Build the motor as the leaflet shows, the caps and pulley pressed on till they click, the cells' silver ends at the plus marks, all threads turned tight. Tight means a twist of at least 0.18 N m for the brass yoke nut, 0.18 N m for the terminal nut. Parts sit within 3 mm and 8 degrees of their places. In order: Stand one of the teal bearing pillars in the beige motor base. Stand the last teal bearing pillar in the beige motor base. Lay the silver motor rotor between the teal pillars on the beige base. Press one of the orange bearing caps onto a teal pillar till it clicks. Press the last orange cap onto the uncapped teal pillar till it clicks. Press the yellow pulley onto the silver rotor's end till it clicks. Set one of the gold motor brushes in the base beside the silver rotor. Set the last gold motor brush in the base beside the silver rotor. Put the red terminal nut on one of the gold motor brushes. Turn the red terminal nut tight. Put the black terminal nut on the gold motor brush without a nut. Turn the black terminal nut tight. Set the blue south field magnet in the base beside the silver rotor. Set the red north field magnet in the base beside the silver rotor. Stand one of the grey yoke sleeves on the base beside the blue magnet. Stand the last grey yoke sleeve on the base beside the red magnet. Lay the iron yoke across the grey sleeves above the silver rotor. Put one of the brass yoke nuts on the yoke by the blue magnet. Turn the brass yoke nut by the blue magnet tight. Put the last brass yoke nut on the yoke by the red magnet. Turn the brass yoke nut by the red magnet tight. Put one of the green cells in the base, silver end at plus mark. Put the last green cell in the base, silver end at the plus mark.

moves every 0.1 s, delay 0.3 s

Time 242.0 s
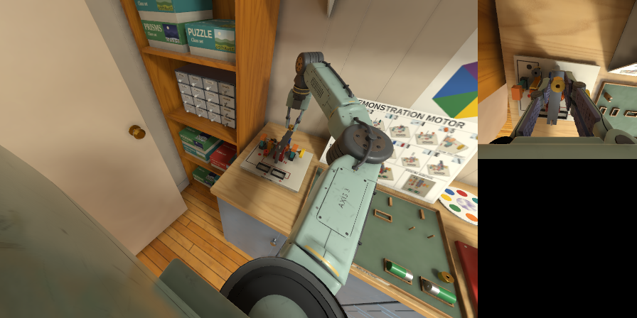C546 R558604400500600500590500457023e562562312

R500505500
R500505500
R500504500
hold
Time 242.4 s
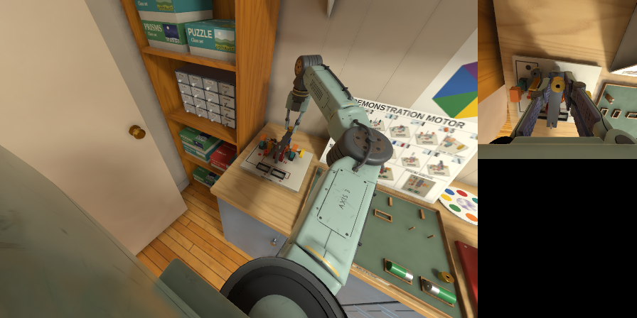C546 R558606400500600500590500457023e563563312

hold
R501502500500514500500
R501502500500529500500
R500502500500541500500e501498498
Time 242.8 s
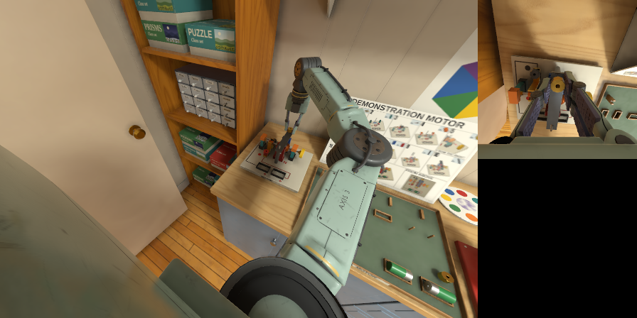C546 R558607400500600500590500457023e563564312

R500502500500550500500
R500502500500556500500
R500501500500555500500e500499500
R500501500500555500500
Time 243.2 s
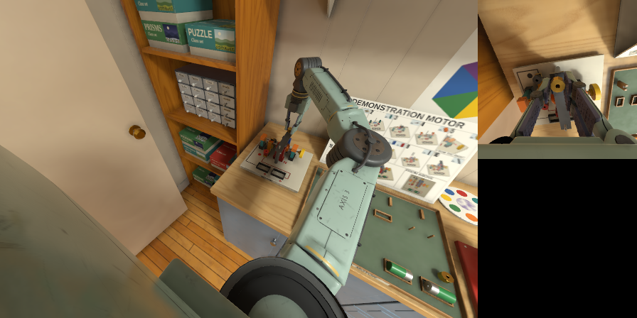C546 R558607400500600500561500420023e563563312

R500501500500554500500e500498500
R499501500500555500500
R499501500500556500500
R499501501500555500500e499498500
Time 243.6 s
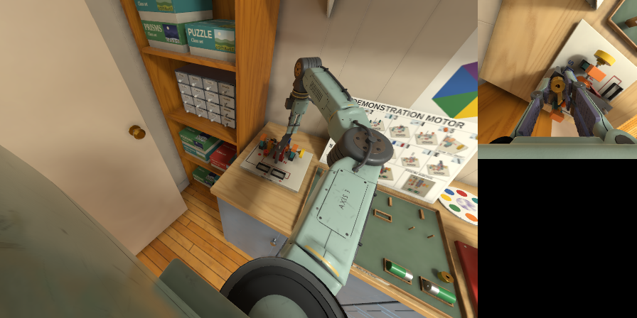C546 R558607400500600500482500402023e563563311

R499501501500555500500
R499501501500554500500
R499501501501556500500e501497500
R499501501501555500500
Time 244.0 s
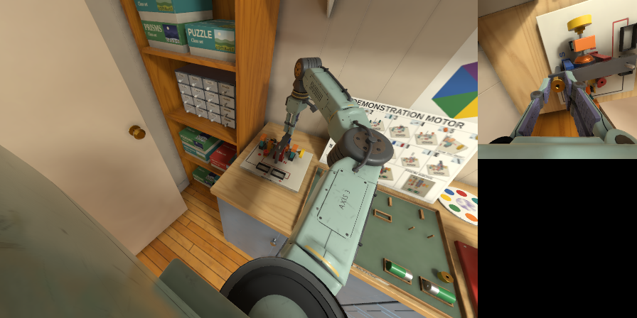C546 R558607400500600500415500447023e563562311

R500501502501555500500
R500501502500556500500e499500500
R500501502501556500500
R500501502501556500500e501498499
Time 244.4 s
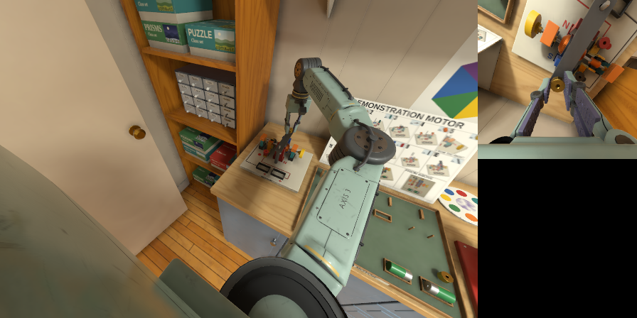C546 R558607400500600500403500526023e563562311

R500501502501555500500
R500501502501555500500e501496498
R501501502500555500500
R501501502500555500500
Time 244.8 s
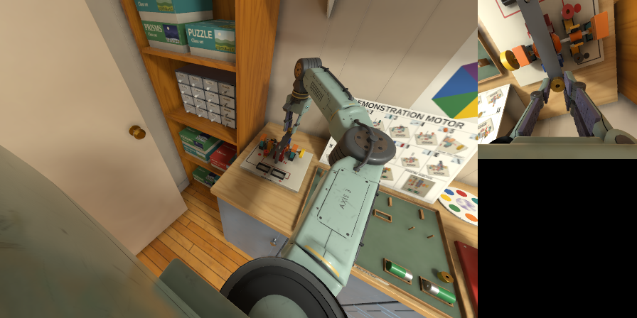C546 R558607400500600500465500593023e563562311

R501501502501554499500e500497500
R501501501500546499500
R501501501500533499510
R501501501500507500507
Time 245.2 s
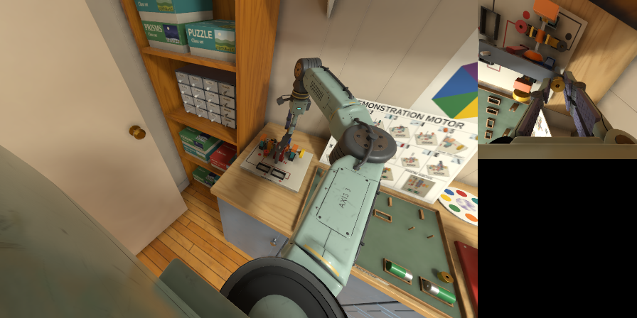C546 R558607400500600500544500590023e563560311

R501501501501480500500
R501500500501460500500e502500499
R500499500500449499500
R500500500500445499500
